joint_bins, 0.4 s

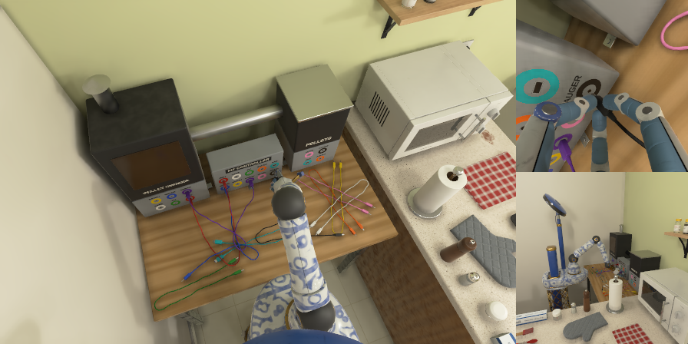R joints -1 47 -18 117 -27 -37 -154, 634 -107 59, 76 -3 -65, -65 3 -76, 10, tips 0 -16 147, 12 3 146, -11 2 146. Torso joints 588. Base. Camera 9 180 1335, 47 -15 -87, -32 -95 -1

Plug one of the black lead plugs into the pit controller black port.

119 132 120 122 130 130 137 0 128 128 128 128 128 128 128 128 128 128 128 128 128
